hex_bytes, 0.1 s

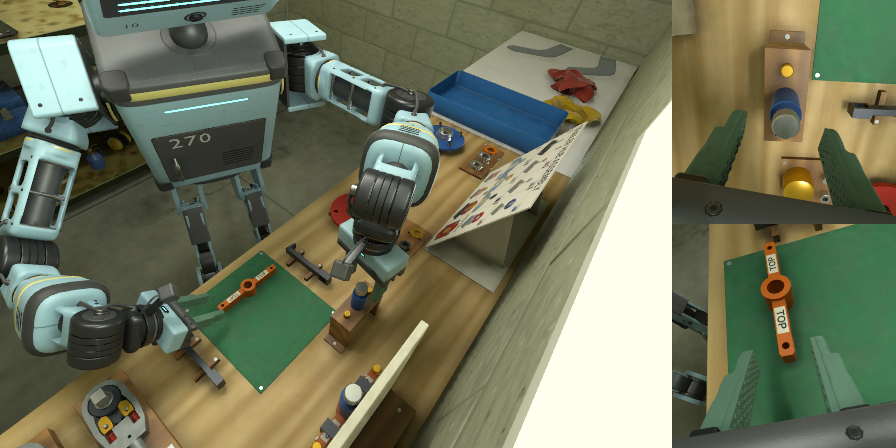R -210 651 336, 53 62 58, 74 0 -67, 42. L 86 529 332, 0 100 0, -63 0 77, 58. Base. Camera 701, 5 75 66, 100 -7 0

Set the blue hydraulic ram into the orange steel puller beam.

80280286D8008008009E47FD80D88180080080078E800800800
